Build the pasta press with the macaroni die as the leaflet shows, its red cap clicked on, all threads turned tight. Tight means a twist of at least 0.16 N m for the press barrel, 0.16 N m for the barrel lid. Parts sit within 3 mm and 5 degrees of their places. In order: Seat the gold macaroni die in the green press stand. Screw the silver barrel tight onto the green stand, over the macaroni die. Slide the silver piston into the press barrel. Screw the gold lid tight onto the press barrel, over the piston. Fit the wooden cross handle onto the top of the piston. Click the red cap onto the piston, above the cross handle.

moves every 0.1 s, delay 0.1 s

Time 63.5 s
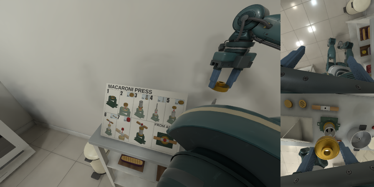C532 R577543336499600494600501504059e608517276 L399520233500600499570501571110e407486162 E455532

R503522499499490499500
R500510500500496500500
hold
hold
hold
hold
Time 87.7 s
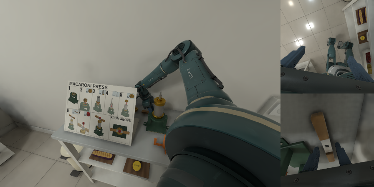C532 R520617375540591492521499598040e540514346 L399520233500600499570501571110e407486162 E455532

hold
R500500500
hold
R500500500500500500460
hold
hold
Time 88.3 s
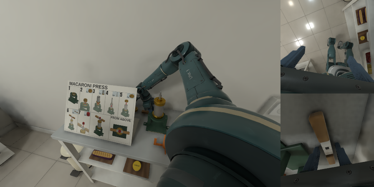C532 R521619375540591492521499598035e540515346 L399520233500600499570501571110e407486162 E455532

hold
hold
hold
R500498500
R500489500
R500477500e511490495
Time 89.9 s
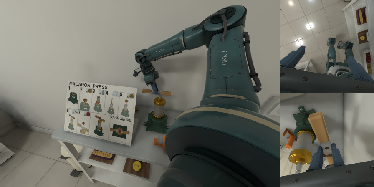C532 R521568369540591492521500598022e556493330 L399520233500600499570501571110e407486162 E455532

R503458460
R503470459
R502491472e512497488
R501509488
R500512498
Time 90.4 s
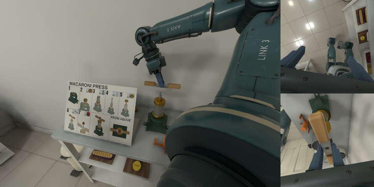C532 R523549351540591492521499598022e565485318 L399520233500600499570501571110e407486162 E455532

hold
hold
hold
hold
hold
R499501500
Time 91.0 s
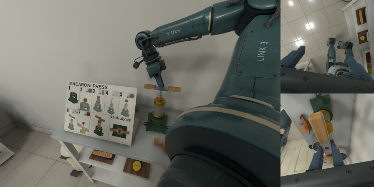C532 R523553350540591491521500598022e565486318 L399520233500600499570501571110e407486162 E455532

R499503499500499500500
R499505499
R499505500
R500505500
R500506500
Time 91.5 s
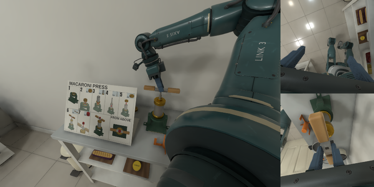C532 R523555349540591492520500598022e565486319 L399520233500600499570501571110e407486162 E455532

R500506500
R500505500
R500504500
R500505500
R500505500
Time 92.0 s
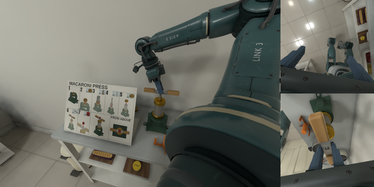C532 R523558349540591492520500598022e565487320 L399520233500600499570501571110e407486162 E455532

R500503500500500499500
hold
hold
R500504500
R500507500
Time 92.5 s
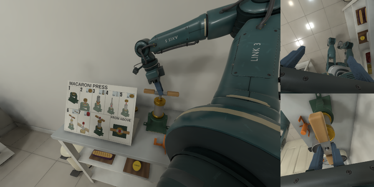C532 R523559349541591492520500598022e564487320 L399520233500600499570501571110e407486162 E455532

R500510500
R500513500
hold
hold
R500504500
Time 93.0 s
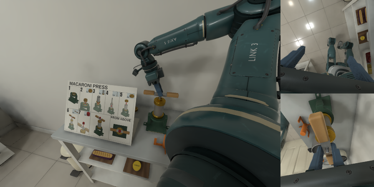C532 R523561350541591492520499598022e564488321 L399520233500600499570501571110e407486162 E455532

R500501500
R500498500
R500497500
R500496500
hold
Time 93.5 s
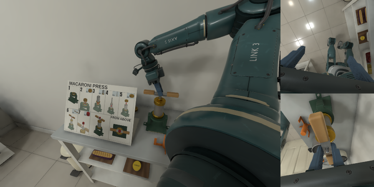C532 R523560349541591491520500598022e564487320 L399520233500600499570501571110e407486162 E455532

hold
hold
R499501500
R499503500500500500510
R500502500500500500504
hold
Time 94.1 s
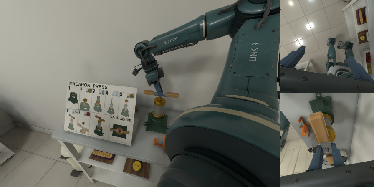C532 R523561349541591492520500598027e564487321 L399520233500600499570501571110e407486162 E455532

hold
R500501500500500500508
hold
hold
hold
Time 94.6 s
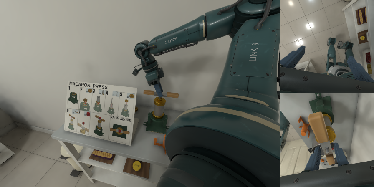C532 R523561349541591492520500598034e564487321 L399520233500600499570501571110e407486162 E455532

R500498500500500501508
R500489500500499501500
R503479499500499502500
R514474496500498505500
R529476494500497507500e537504473
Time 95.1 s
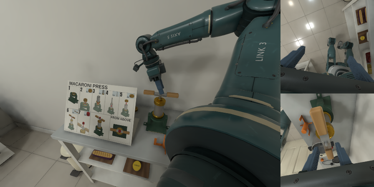C532 R524554349538592492519500598042e566487319 L399520233500600499570501571110e407486162 E455532

R543495492500496508500e545510466
R551517490500496508500e549519463
R552531489500497507500e546524463
R551537489501497506500e537522461
R550538490501497505500
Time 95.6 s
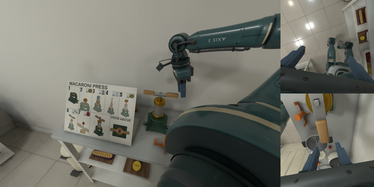C532 R546557345525597494513502599042e590495301 L399520233500600499570501571110e407486162 E455532

R550537489501497505500e525522459
R550538489500497505500e523526460
R550538490500498505500e516521462
R550538490501498505500
R550538489501497505500
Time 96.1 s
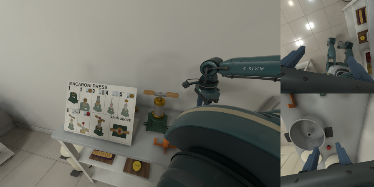C532 R576580339513599497507502600042e604507279 L399520233500600499570501571110e407486162 E455532

R548539490501497505500
R545540491501497506500
R539541492501497505500
R531539493502498503500
R518531496501498502500
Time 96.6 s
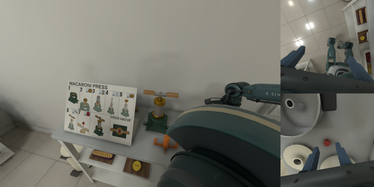C532 R599602334502600499501501600042e607516267 L399520233500600499570501571110e407486162 E455532

R507522498
R502511500
R501503500500500500500
hold
hold
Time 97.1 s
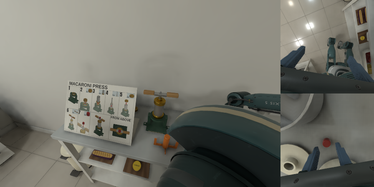C532 R603611334500600500499500600042e609520268 L399520233500600499570501571110e407486162 E455532

R499507500
R498515499
R498517500
R499514501e501501507
R500508500e500498505
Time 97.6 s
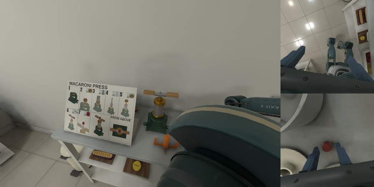C532 R602616334500600500499500600042e609522270 L399520233500600499570501571110e407486162 E455532

Re499496503
hold
hold
R500500500500500500460
R500500500500500500460
